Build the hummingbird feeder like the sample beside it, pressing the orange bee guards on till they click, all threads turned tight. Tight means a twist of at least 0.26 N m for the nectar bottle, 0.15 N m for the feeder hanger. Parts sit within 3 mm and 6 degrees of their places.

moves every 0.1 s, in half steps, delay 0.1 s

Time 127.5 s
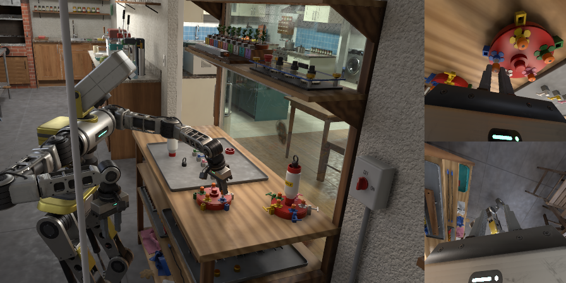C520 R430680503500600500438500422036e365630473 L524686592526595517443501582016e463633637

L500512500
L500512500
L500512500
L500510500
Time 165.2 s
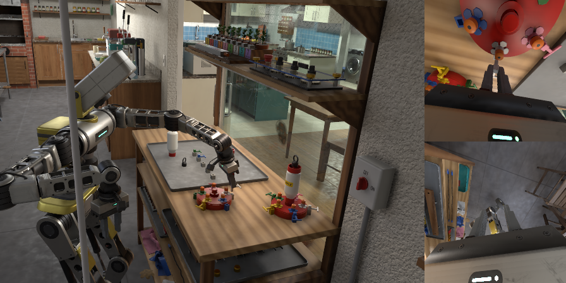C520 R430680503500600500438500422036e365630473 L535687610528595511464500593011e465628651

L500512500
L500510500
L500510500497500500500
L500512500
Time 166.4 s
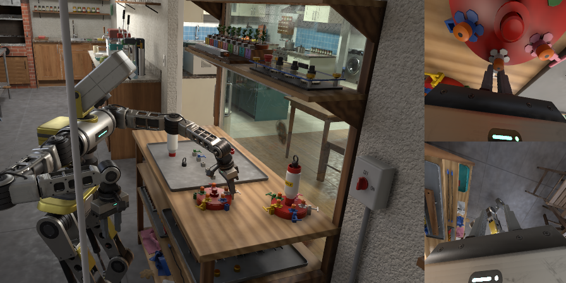C520 R430680503500600500438500422036e365630473 L535694610528595511464500593011e465632651

hold
L499500499500500500512
hold
L500500500
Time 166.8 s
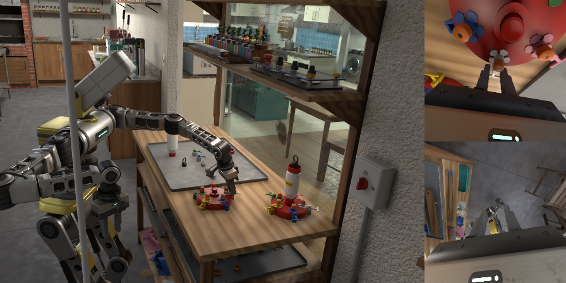C520 R430680503500600500438500422036e365630473 L535694610528595511464500593023e465632651

hold
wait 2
L497468506497494500500
L492436518494484503500
L479426557487464504500
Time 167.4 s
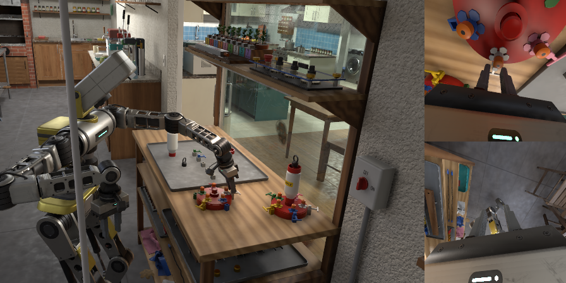C520 R430680503500600500438500422036e365630473 L534690610528596510461501592023e465631652

L464442592481446506503
L459462610478434509500
L458476606480428510500e476482605
L460486599481426512500
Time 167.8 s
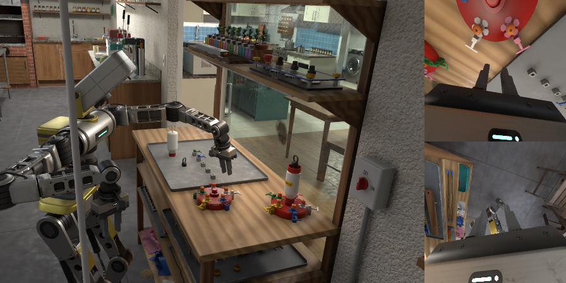C520 R430680504500600500438500422036e365630473 L527679629520598507428510568026e464623671

L461492594484426512500
L463496590488426514500
L466496585488426514500
L466498582491426514500
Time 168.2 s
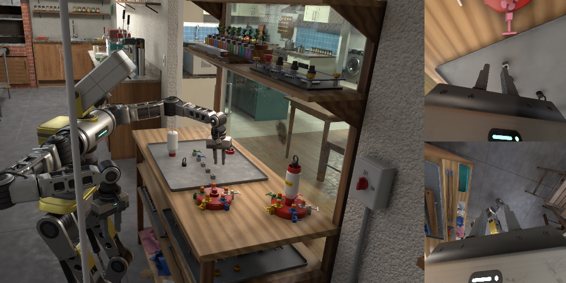C520 R430680503500600500438500422036e365629473 L518677651507600502401506512026e456622692

L465500580492426515500
L466500579495426515500
L466502579496426517500
L468502581499426517500
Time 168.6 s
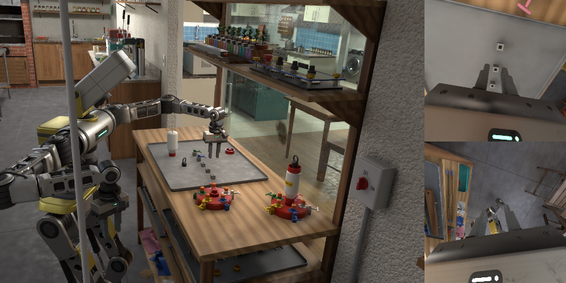C520 R430680503500600500438500422036e365629473 L511677668495600498409495458026e449623703

L466504582500426518500
L466504582503428519500
L465504583506428519500e472498528
L465506586507428520500e472498525
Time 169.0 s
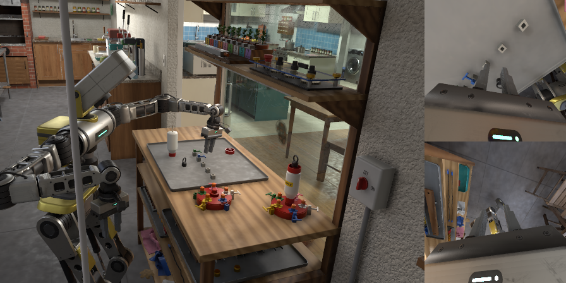C520 R430680503500600500438500422036e365630473 L504678686484599494445486417026e443624710

L464506589509428522500e478500520
L461510594512428522500
L460512599513430520500
L456516607514432522500
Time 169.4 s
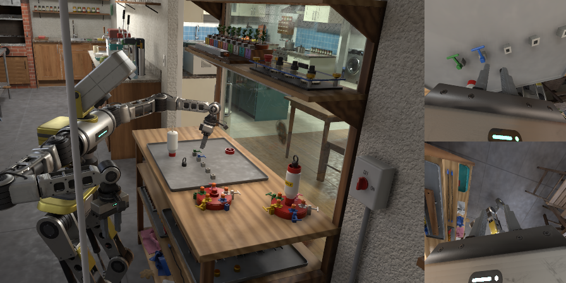C520 R430680503500600500438500422036e365630473 L497679703474596490491487401026e440624713

L456522610514438522500
L464530589513454518500
L477532561509472510500
L489520529505486506500
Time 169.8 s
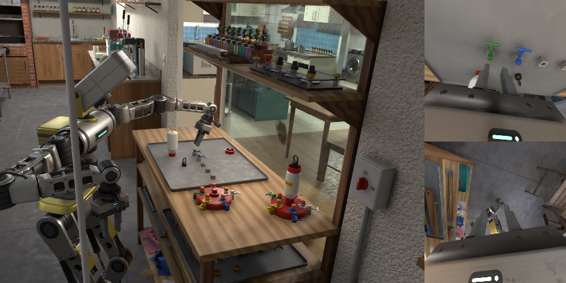C520 R430680503500600500438500422036e365630473 L488685725465593486534499406026e438628715

hold
L501500499
hold
hold
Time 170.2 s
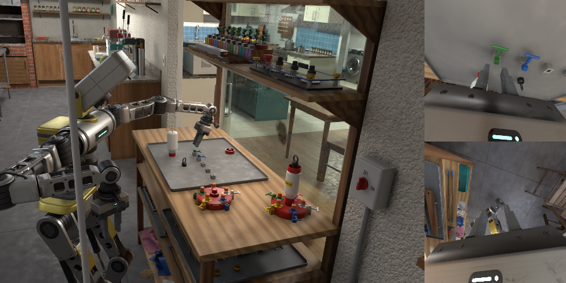C520 R430680503500600500438500422036e365630473 L488686726465593487536500407026e438628715

hold
L500500500
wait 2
L503524500500502500500
L504546499500504497500
L503540500
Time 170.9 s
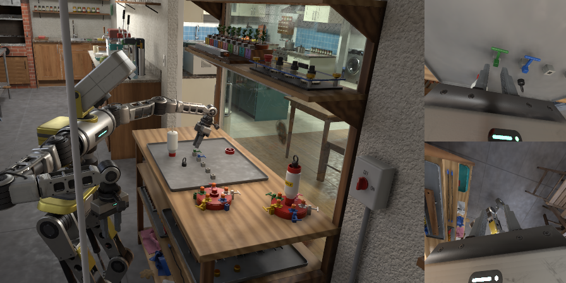C520 R430680503500600500438500422036e365630473 L488691726465593487534500406026e439630714

L501520501500500500500
hold
hold
hold
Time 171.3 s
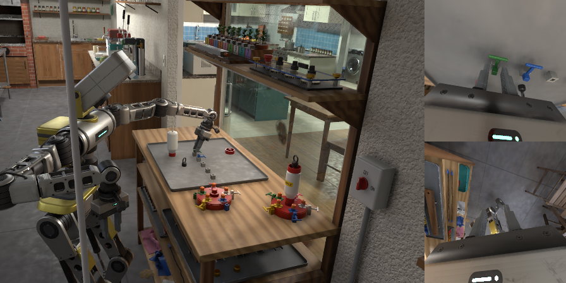C520 R430680503500600500438500422036e365630473 L489694726465593487534500406026e439631713

L500500500500500500474
L500500500
hold
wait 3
L500480500
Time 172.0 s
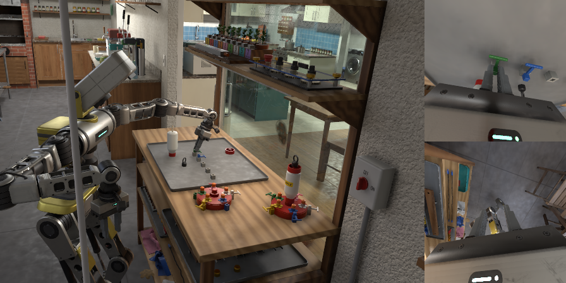C520 R430680503500600500438500422036e365630473 L489694726465593487534500406011e439631713

L500458500
L500446494499504499500
L500448482496512496500
L500460443488534489500
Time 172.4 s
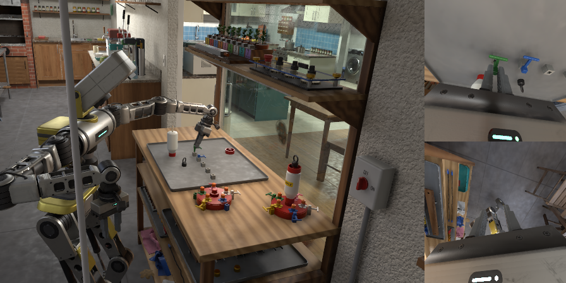C520 R430680503500600500438500422036e365630473 L489685725466593487532499405011e437627715

L502472407481556482500
L504484394478566479500
L503490402480570478500
L504496412480570478500e491492505
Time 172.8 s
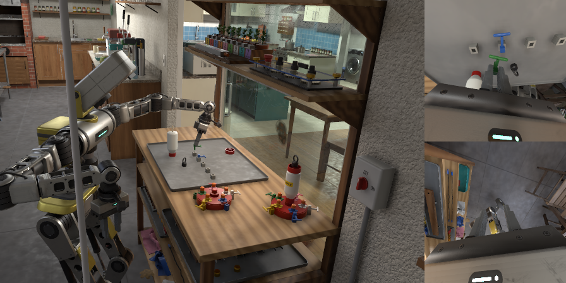C520 R430680503500600500438500422036e365630473 L489680709472595488497487401011e432626719

L504498418480570478500
L504498421483572478500
L502498425487572477500
L505500428488572478500
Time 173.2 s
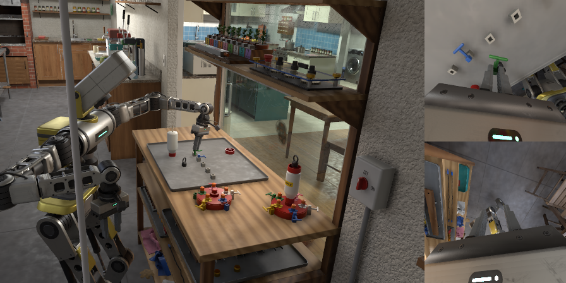C520 R430680503500600500438500422036e365630473 L490679689483598488439480423011e431625720

L504500429490572480500
L505500431491572478500
L503500432493572477500
L503500432495572477500
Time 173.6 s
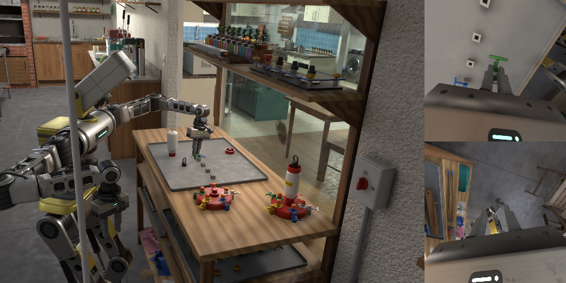C520 R430680503500600500438500422036e365630473 L490679674493599488406489467011e433626718

L503500432498572477500
L505500434500574479500e521492484
L505500434502574479500
L503500432505572479500
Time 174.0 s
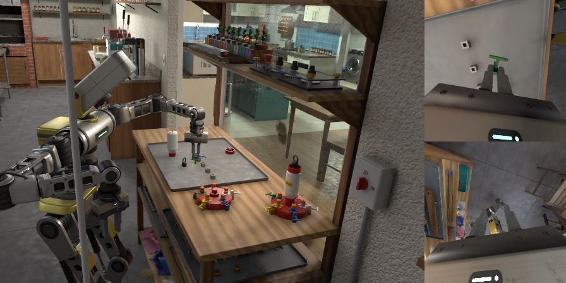C520 R430680503500600500438500422036e365630473 L491679660503599489402505521011e437625715

L503502432505572479500
L503502432508572479500
L504502429508572479500
L504502424511572479500
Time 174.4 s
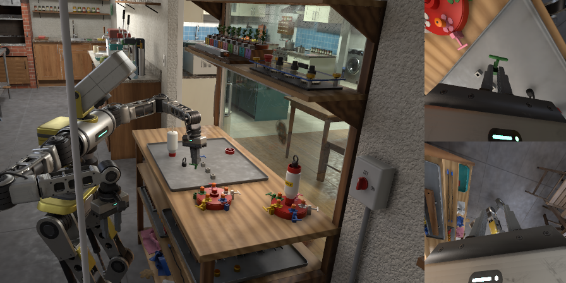C520 R430680503500600500438500422036e365630473 L492679645513599490429516568011e444625709

L502504422514572479500e537490458
L503506419515572478500
L504506415517572480500
L503510405518570481500
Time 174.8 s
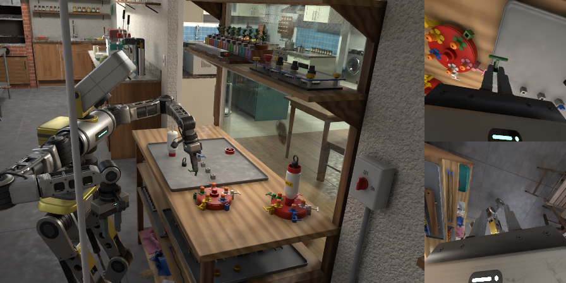C520 R430680503500600500438500422036e365630473 L492680628523597490477515596011e453623698

L505514401519566483500
L503524417516552485500
L501532442512534489500
L501522472505518493500
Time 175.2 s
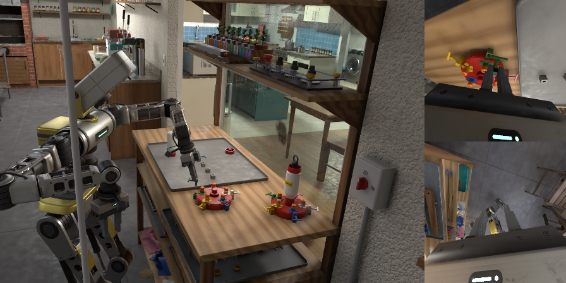C520 R430680503500600500438500422036e365630473 L493684609530595492521502598011e461624683

L500508492
hold
L499500501
hold
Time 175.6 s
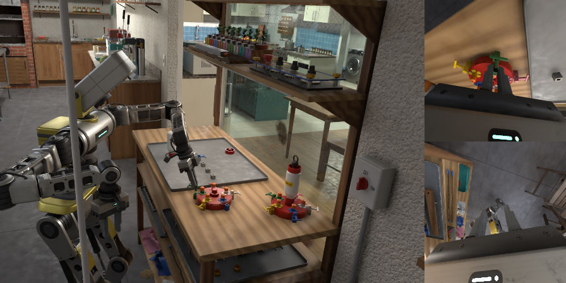C520 R430680503500600500438500422036e365630473 L493686607532594491526500597011e461625682

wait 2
L500502500
L500506500
L499510501
L500512500
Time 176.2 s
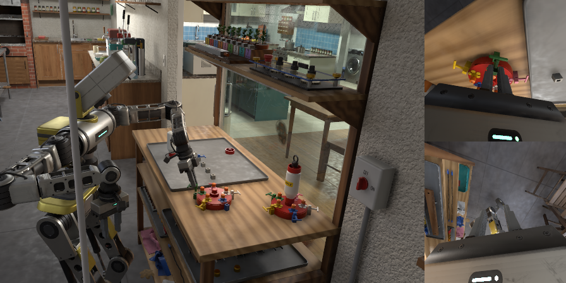C520 R430680503500600500438500422036e365630473 L493687607532594491526500597011e461625682

L500512500
L500512500
L500512500
L500512500
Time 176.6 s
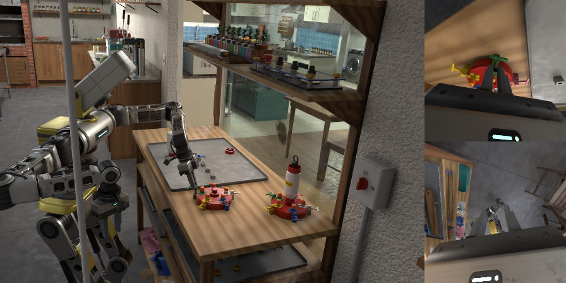C520 R430680503500600500438500422036e365630473 L493690607532594491526501597011e461627682

L500512500
L500512500
L500512500
L500512500
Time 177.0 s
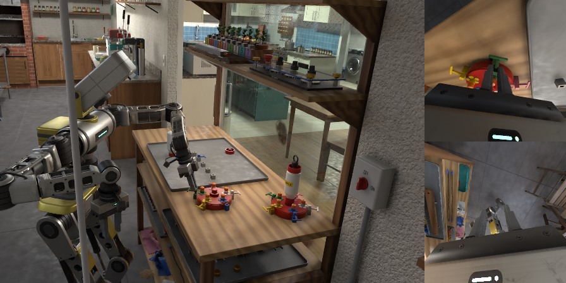C520 R430680503500600500438500422036e365630473 L493692607532594491526500597011e461628682

L500510500
hold
hold
L500500500500500500512
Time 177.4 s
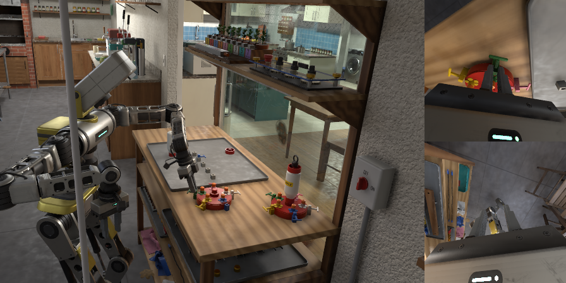C520 R430680503500600500438500422036e365630473 L493694607532594491526500597011e461629682

hold
hold
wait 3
L495466507499492501500
L491434517494478503500e490462522
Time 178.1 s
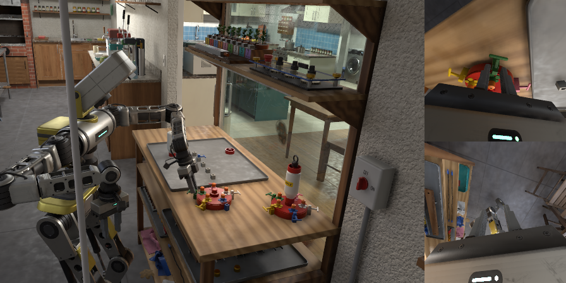C520 R430680503500600500438500422036e365630473 L493694607532594491526500597023e461629682

L478430544488454505500
L464446570483436508503
L462464583480426507500
L466476582478424506500
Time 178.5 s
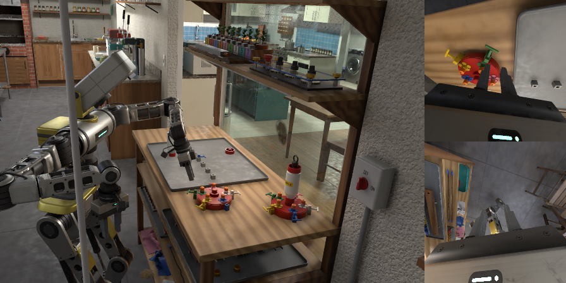C520 R430680503500600500438500422036e365630473 L488681616531595493496509600023e457622691

L472486576480424507500
L475490574481424506500
L480494570481422506500
L484496569480422505500
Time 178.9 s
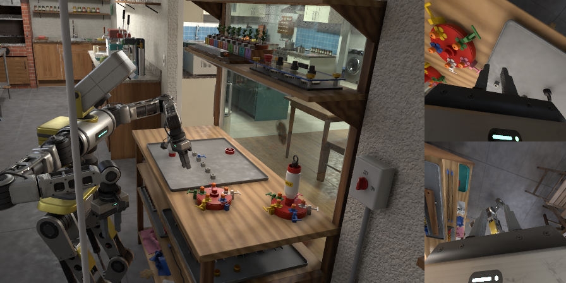C520 R430680503500600500438500422036e365630473 L481677635530595496437523575026e445624708

L487498569481424503500e448502550
L489500569481424503500
L492500566481424503500
L495500566481424503500
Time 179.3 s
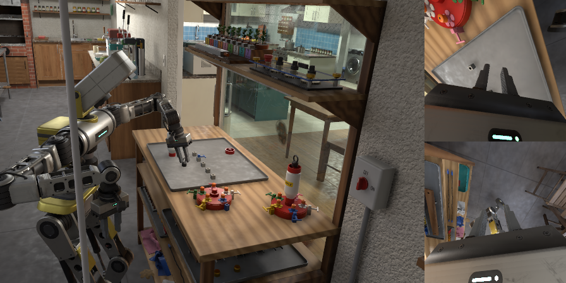C520 R430680503500600500438500422036e365630473 L479676649529596498407528525026e433625718

L498502566483424502500
L501504567483422502500
L504504567482422500500
L507504567483424499500
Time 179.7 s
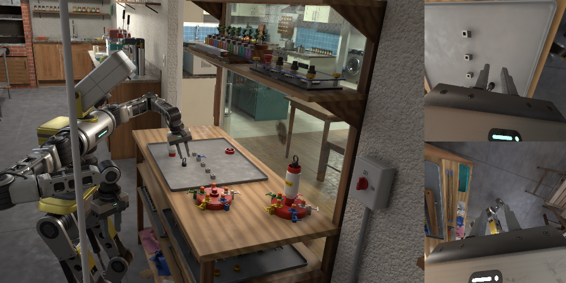C520 R430680503500600500438500422036e365630473 L479677664527596501409526467026e423627724

L511506569483424499500
L514506569483422499500
L518506570483422499500
L519508572485424498500
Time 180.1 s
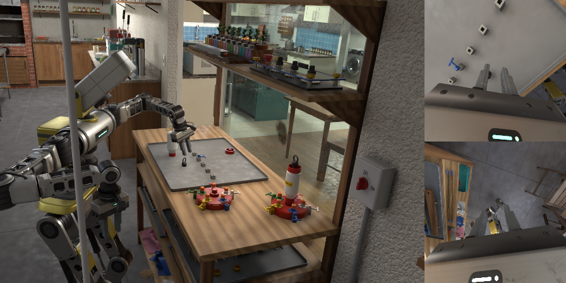C520 R430680503500600500438500422036e365630473 L481678678526596504443519420026e415629727

L523510573485424498500
L529512576485424495500
L535518584485424495500
L540522586486426496500
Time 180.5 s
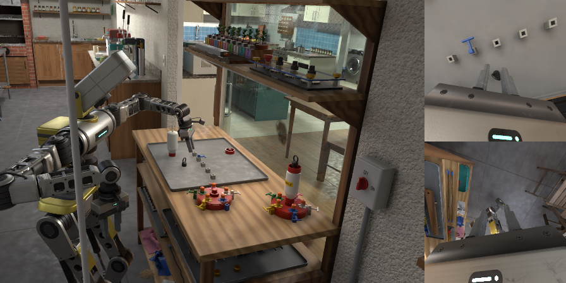C520 R430680503500600500438500422036e365630473 L487680695525597507495508400026e411629729

L538528571489440497500
L530532551493460495500
L516522526497480497500
L505506509
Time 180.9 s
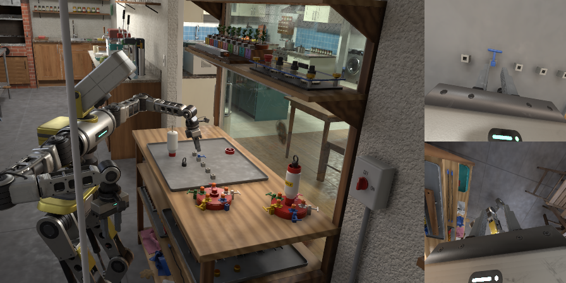C520 R430680503500600500438500422036e365630473 L494686708524597509534500406026e413630728

hold
hold
hold
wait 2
L501526499
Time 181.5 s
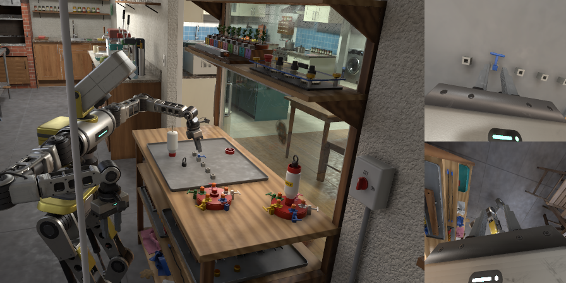C520 R430680503500600500438500422036e365630473 L494686709525597509535500406026e413630728

L504546499500502500500
L503540500
L501520499
hold
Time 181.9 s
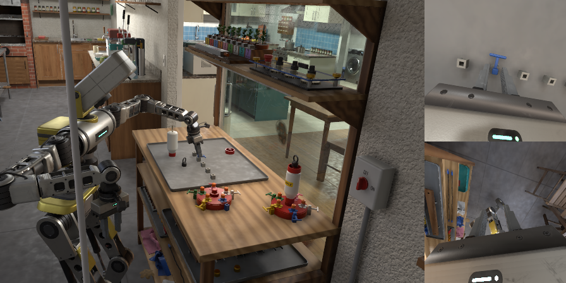C520 R430680503500600500438500422036e365630473 L495694708525597509534500406026e414631728

hold
L500500500500500500474
hold
hold
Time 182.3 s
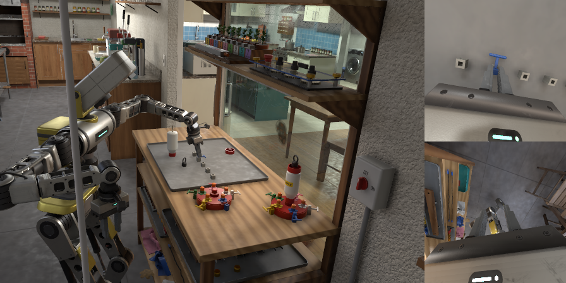C520 R430680503500600500438500422036e365630473 L495694708525597509534500406011e414631728

hold
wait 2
L500480500
L500460500
L499448499
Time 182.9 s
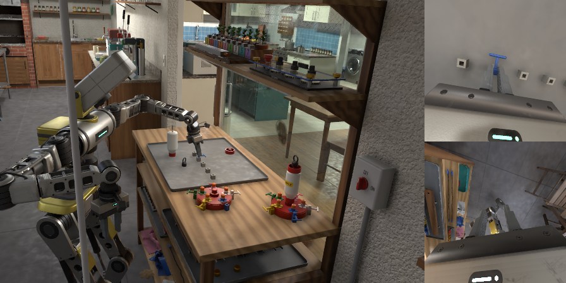C520 R430680503500600500438500422036e365630473 L495690708525596509534500406011e413630728

L502446490500502500500
L514444453500510503500
L526444412500518503500
L533448387500522503500
